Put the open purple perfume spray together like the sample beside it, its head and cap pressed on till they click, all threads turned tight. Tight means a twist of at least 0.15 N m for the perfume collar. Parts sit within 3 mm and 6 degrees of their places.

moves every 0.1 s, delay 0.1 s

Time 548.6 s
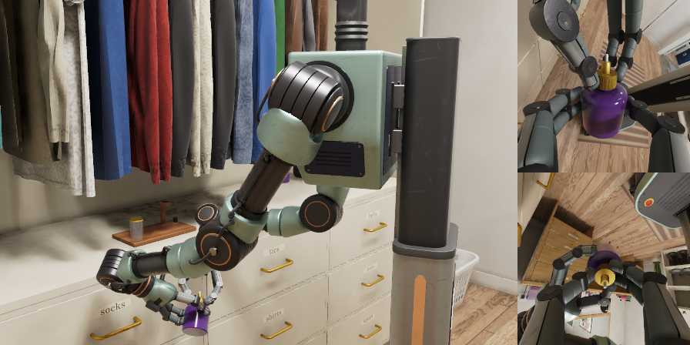C511 R463641552493565425595528516022t500480646i512517647m488522646e542589569 L462647543569564534571450450053t500535645i512465646m488465646e488581487

R502500499504465540500t500498499m500501500
R501500498504465540500m500499500
R501500498504465540500
R502500498504465541500
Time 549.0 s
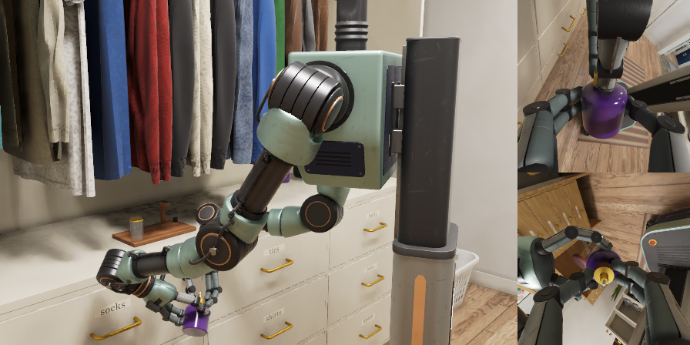C511 R463640552493565424547569555026t500477645i512519646m488523647e542589569 L462647543569564534571450450053t500535645i512465646m488465646e488581487

R502500499504465541500i500503500
R502501499504464541500t500499501
R502501499504465540500i500503500
R502501499504465541500
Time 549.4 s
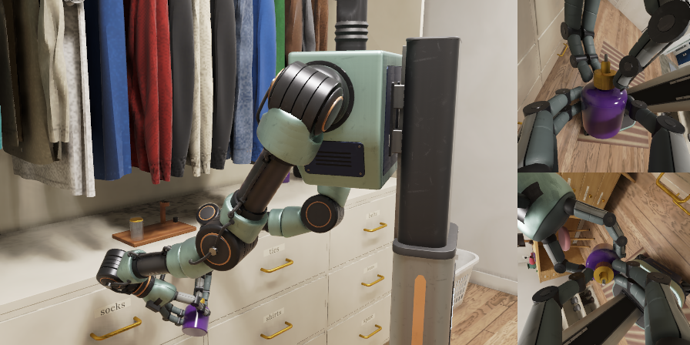C511 R463641552494565424473572564028t500477645i512521647m488522646e542590569 L462647543569564534571450450053t500535645i512465646m488465646e488581487

R502501499504465541500
R502501499504465541500i500501500
R502501499505464541500
R501501499505464541500m500501500
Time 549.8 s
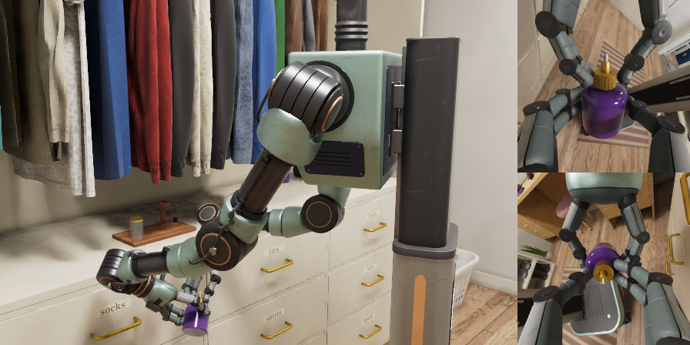C511 R464641552493565424414535538029t500476646i512522647m488522646e543590569 L462647543569564534571450450053t500535645i512465646m488465646e488581487

R501501499504464541500
R501501499504465541500
R501501499504465541500
R500501499504467538500
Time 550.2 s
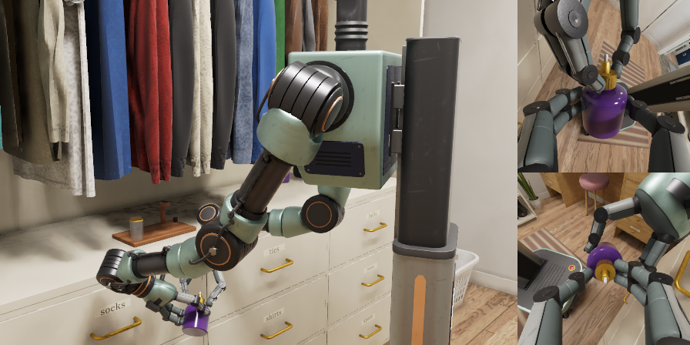C511 R464641553493565425403478490030t500476646i512523647m488523647e543590569 L462647543569564534571450450053t500535645i512465646m488465646e488581487

R500501499502479524500
R501500499501491510500
R501500499
hold
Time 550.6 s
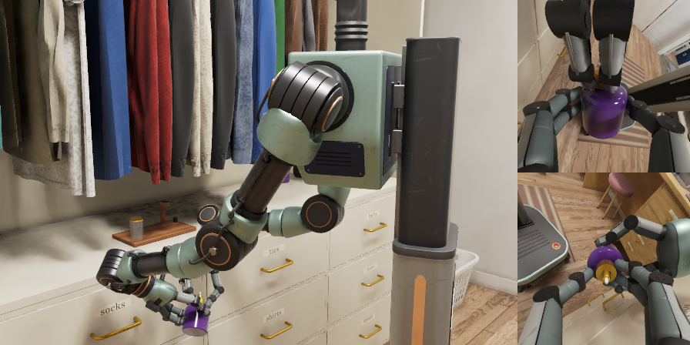C511 R464641553493565424419452466030t500476646i512523647m488523647e543590569 L462647543569564534571450450053t500535645i512465646m488465646e488581487

Rt500505500i500496500m500496500
R501500498500501499500t500506500i500495500m500495500
R501500499500502498500i500495500
R501500499500503497500t500506500i500501500m500495500
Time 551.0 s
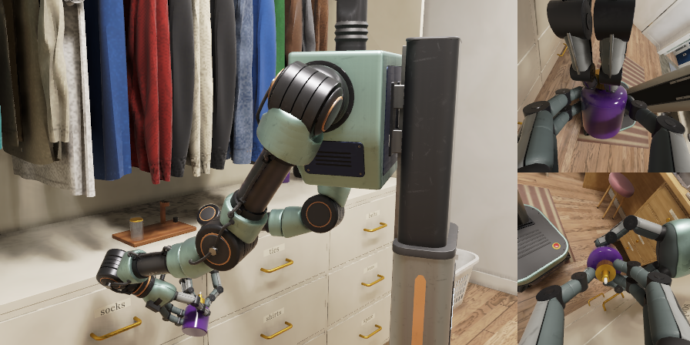C511 R464641553493565424418453467022t500481646i512521647m488519647e543590569 L462647543569564534571450450053t500535645i512465646m488465646e488581487

R501501499500505494500t500501500m500495500
R501501498498516482500m500498500
R501500498497527468500t500515494i500486496m500490496
R501499498496533461500t500527487i500478492m500482492
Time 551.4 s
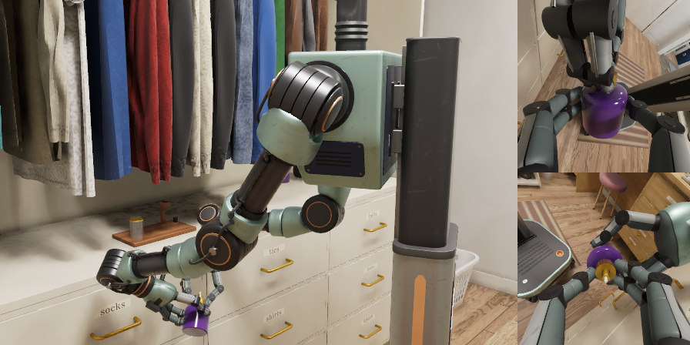C511 R464641553493565424404475487020t500482646i512521647m488517647e543590569 L462647543569564534571450450053t500535645i512465646m488465646e488581487

R501499497496536459500t500524488
R500499498496536460500t500526486i500477491m500482493
R500499498496536459500i500476491m500484493
R500499498496535459500t500527485i500475490m500483493
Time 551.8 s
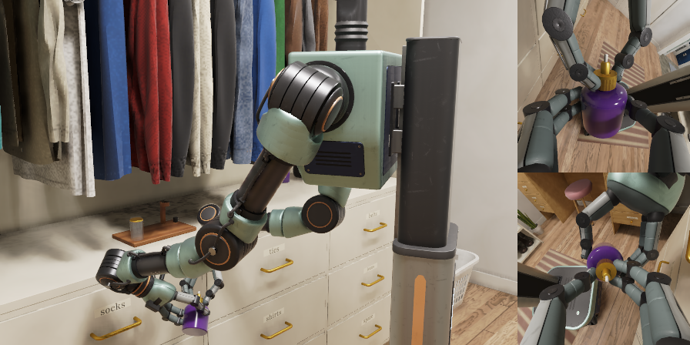C511 R464641552493565424412533536016t500484645i512521647m488514645e543590569 L461647543569564534571450450053t500535645i512465646m488465646e487580487

R499500499496535459500t500531482i500472488m500481491
R499500499497535459500t500534479i500470486m500478489
R499500499497535460500t500535478i500469486m500477489
R498500500497536460500m500478489
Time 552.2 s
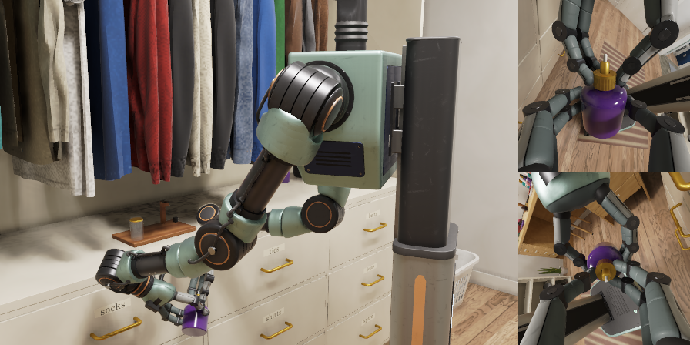C511 R464640552494565424470571564015t500484645i512520646m488513645e543590568 L461647544569564534571450451053t500535645i512465646m488465646e487580487

R498501500496536459500
R498501501496535460500
R498502501497536458500
R499502501497536459500
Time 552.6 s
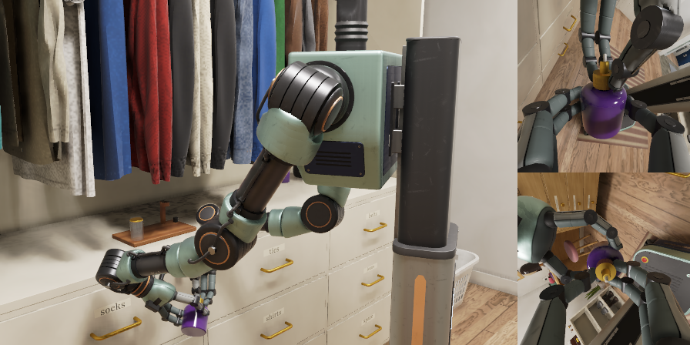C511 R463640551494565424546569556015t500484645i512520646m488513645e542590569 L461647544569564534571449451053t500535645i512464646m488465646e487580487

R499502501497533462500
R499502502498522475500
hold
R500502502501502498500i500468485
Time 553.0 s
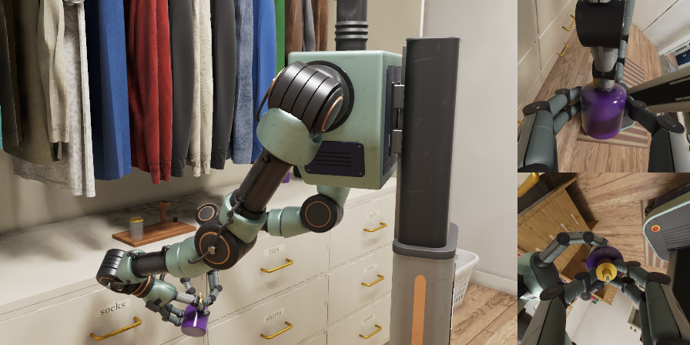C511 R463640551494565424582547533015t500485645i512521647m488514645e542589569 L461647544569564534571449451053t500534645i512464647m488464646e487580487

hold
hold
R500502501499512486500
R500502501498522475500
R500502502499518479500
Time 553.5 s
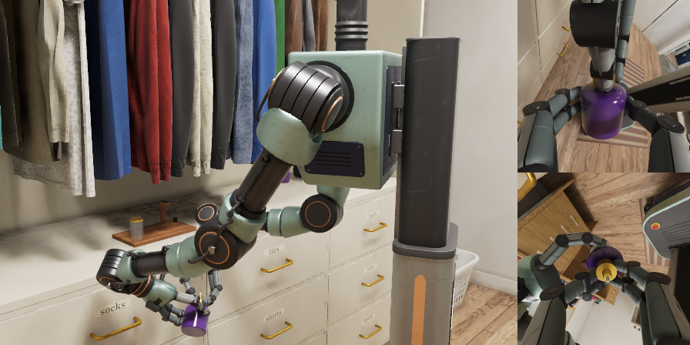C511 R463640551494565424590537524015t500485645i512521647m488514645e542589569 L462647544570564534570449450053t500534645i512464647m488464646e487580487

hold
hold
R501502501501501499500
hold
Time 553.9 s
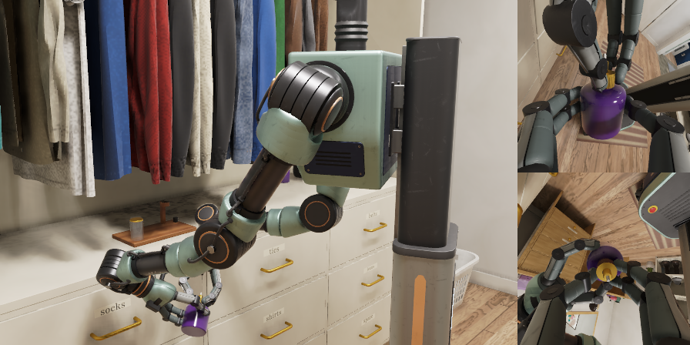C511 R463640552494565424596525514014t500486644i512521647m488513645e542589569 L462647544570563533570449450053t500534645i512464647m488464646e487580487

Rt500533479i500466483m500479490
R501503502501502498500
R500503502500509490500
R500503502499516482500
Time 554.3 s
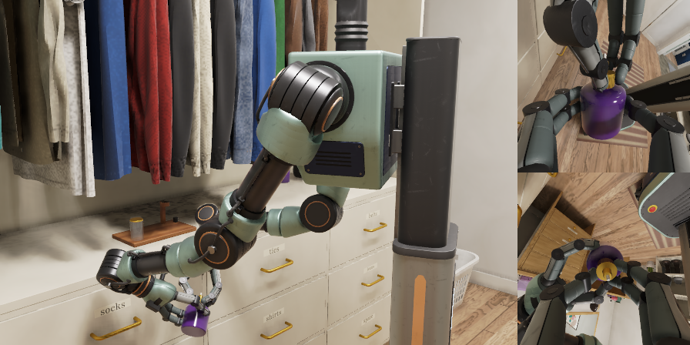C511 R463640551494565424597523512014t500486644i512521647m488512645e542589569 L462647544570564533570449450053t500534645i512464647m488464646e487580487

R501503502499513486500i500465483m500483492
R501502502500506494500t500531481i500464482 Lt500464486i500537488m500536489
Rt500527483i500458478m500501501
Rt500525485i500460480m500495497
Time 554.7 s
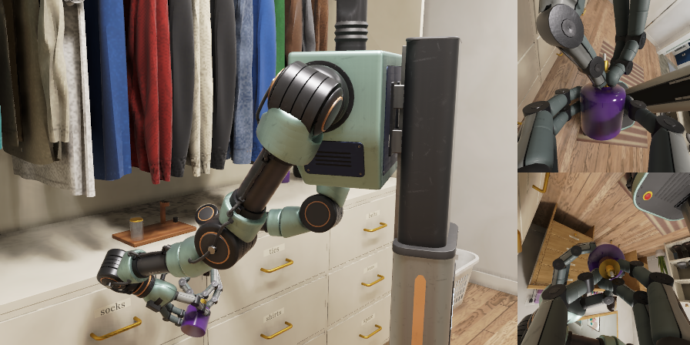C511 R462640551493565424600507497004t500491642i512525648m488498638e542589569 L462647544570564533570449450053t500534645i512464647m488464646e487580488

Rt500519489i500468487m500496497
R502503502501499501500t500507497i500489497m500498499
R502503502501498502500t500499500i500501500m500501500
R502502502501497503500t500498500i500502500m500503501
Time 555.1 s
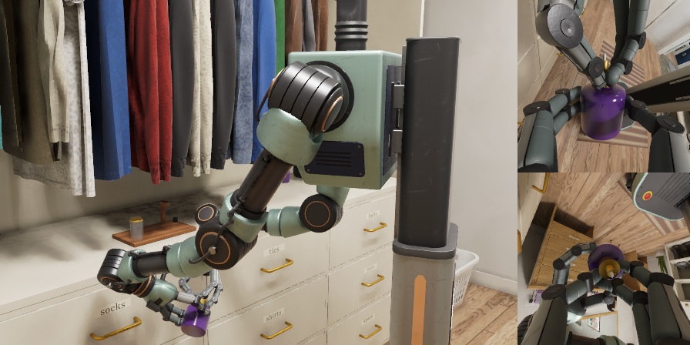C511 R462640552493565424600509499006t500489643i512527648m488497638e542589569 L462647544569564533570449450053t500534645i512464647m488464646e488580487

R502502502502497503500t500498500i500503500m500504501
R502503501502497504500t500497500i500503500m500506502
R502503501501495506500t500487501i500507499m500524506
R502502500502487515500t500486502i500505499m500532508
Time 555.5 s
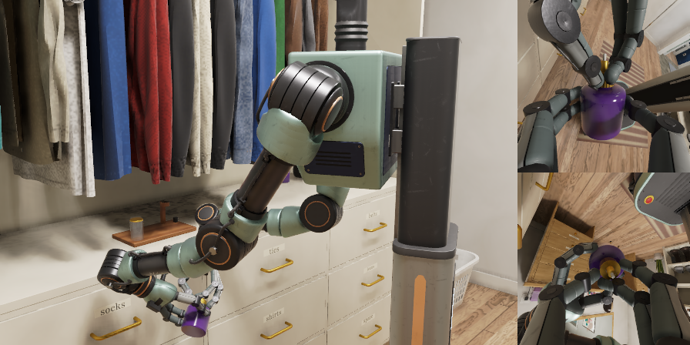C511 R462640552493565424599514503015t500484643i512531648m488500638e542589569 L462647544569564533571449450053t500534645i512464647m488464646e488581487

R503502500503478525500i500503499m500538508
R504503500504473530500i500499499m500537506
R504504500504472532500i500495499m500537506
R503505500504472533500i500494499m500533504
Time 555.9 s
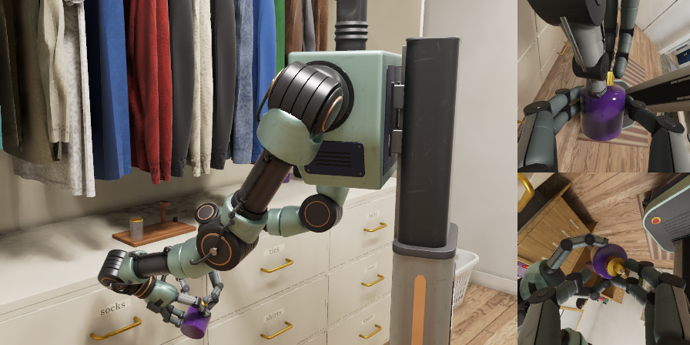C511 R462639552493565424580549534040t500473645i512541647m488520643e542589569 L462648544569565533571450451053t500534645i512463647m488464646e488581487

R503505501504473531500t500499501i500490499m500533504
R502505501503482521500i500489499m500529502 Lt500463484i500535488m500534490
Ri500495500m500494500
Ri500497501m500480500
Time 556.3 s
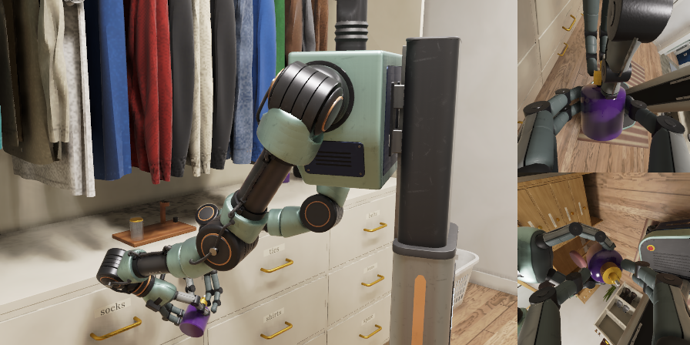C511 R463641552494565424552567553051t500472646i512531646m488550647e542589569 L462647543569564534571450450053t500534645i512464647m488464646e488581487

Ri500496501m500478500
Ri500497500m500486499 Li500533490m500533490
Rt500502500i500496500m500497499 L501500498501499499500
R501501499499500501500i500499499m500498499 L501500498504497497500
